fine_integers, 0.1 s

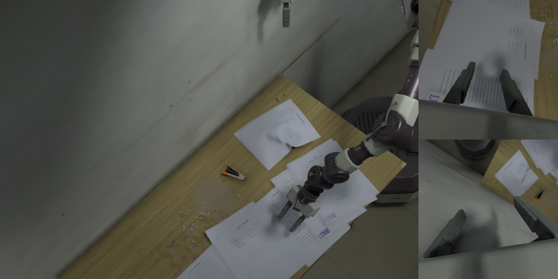R 521 36 1212, 0 0 -100, 0 100 0, 104. L 550 649 803, 54 42 -73, 62 -78 0, 52. Camera 598 1357 2660, 11 -49 -86, -99 -1 -11
52109,3645,121231,14,-31399,43,10400,54961,64921,80304,-25670,-8987,-10150,5218

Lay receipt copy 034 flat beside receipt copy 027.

52097,3643,121237,12,-31408,26,10400,54992,65302,80304,-25488,-9102,-10136,5218
